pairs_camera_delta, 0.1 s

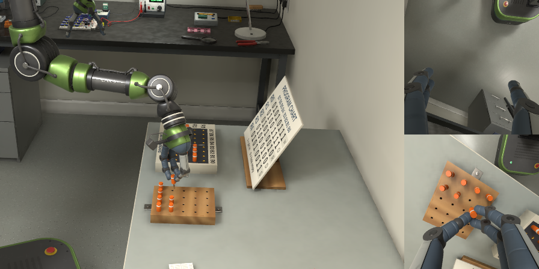R -71 110 1490, -5 88 47, -59 -41 70, 0, tips 0 -8 144, 12 13 147, -12 3 143. L -491 -430 2345, -5 88 47, -91 15 -39, 126, tips 0 75 145, 12 -74 147, -12 -74 147. Base. Camera 895, 5 -88 -47

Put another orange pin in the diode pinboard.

R: position x=+11 y=-38 z=+31 rotation rx=+0.1 ry=-0.1 rz=+0.1 thumb thumb_x=+0 thumb_y=+20 thumb_z=-12 index index_x=+0 index_y=-23 index_z=-11 middle middle_x=+0 middle_y=-11 middle_z=-6 | L: position x=+0 y=+0 z=+0 rotation rx=+0.1 ry=+0.0 rz=+0.0 | base forward=+0 left=+0 turn_left=+0.0
